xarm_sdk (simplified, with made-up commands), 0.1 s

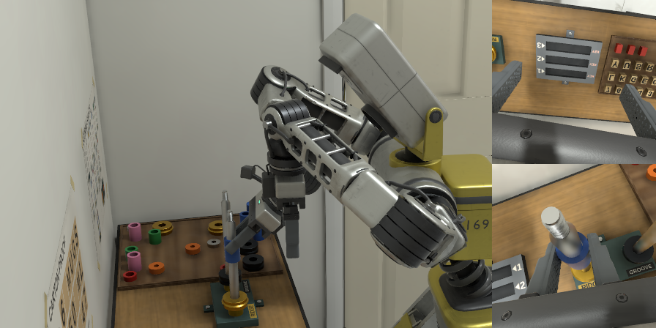R 414 7 186, 72 -2 -69, -2 -100 0, 30. L 305 245 322, 0 0 -100, 0 100 0, 110. Base. Camera 363 1465 945, 1 -93 -37, -100 1 -5
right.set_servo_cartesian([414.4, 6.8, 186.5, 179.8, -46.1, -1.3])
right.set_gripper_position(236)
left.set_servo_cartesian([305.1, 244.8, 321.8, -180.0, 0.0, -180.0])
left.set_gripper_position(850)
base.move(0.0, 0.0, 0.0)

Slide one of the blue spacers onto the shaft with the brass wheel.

right.set_servo_cartesian([414.6, 6.7, 136.1, 179.7, -46.0, -1.3])
right.set_gripper_position(161)
left.set_servo_cartesian([305.1, 244.7, 322.0, -180.0, 0.0, -180.0])
